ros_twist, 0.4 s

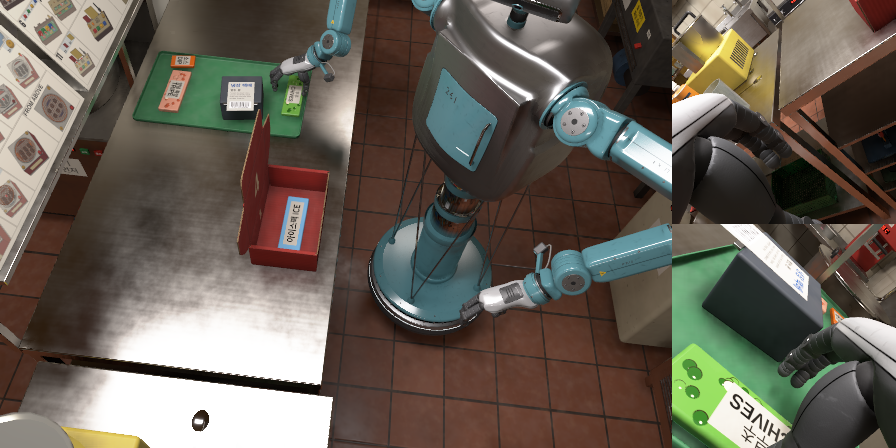R 306 -510 883, 11 -9 -99, 77 -63 14, 72, tips 15 3 124, 21 90 125, 4 91 126. L 355 392 992, 13 -5 -99, -93 34 -14, 60, tips 15 -9 125, 21 -84 125, 4 -85 125. Base. Camera 934 610 2115, -33 -43 -84, -84 55 4

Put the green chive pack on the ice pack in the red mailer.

right_twist: {linear: {x: 0.026, y: -0.023, z: -0.002}, angular: {x: 0.00, y: 0.00, z: 0.00}}
right_gripper: {position: 0.072}
right_thumb: {thumb_x: 0.000, thumb_y: 0.000, thumb_z: 0.000}
right_index: {index_x: 0.000, index_y: 0.000, index_z: 0.000}
right_middle: {middle_x: 0.000, middle_y: 0.000, middle_z: 0.000}
left_twist: {linear: {x: 0.000, y: 0.000, z: 0.000}, angular: {x: 0.00, y: 0.00, z: 0.00}}
left_gripper: {position: 0.060}
left_thumb: {thumb_x: 0.000, thumb_y: 0.000, thumb_z: 0.000}
left_index: {index_x: 0.000, index_y: 0.000, index_z: 0.000}
left_middle: {middle_x: 0.000, middle_y: 0.000, middle_z: 0.000}
cmd_vel: {linear: {x: 0.000, y: 0.000}, angular: {z: 0.000}}
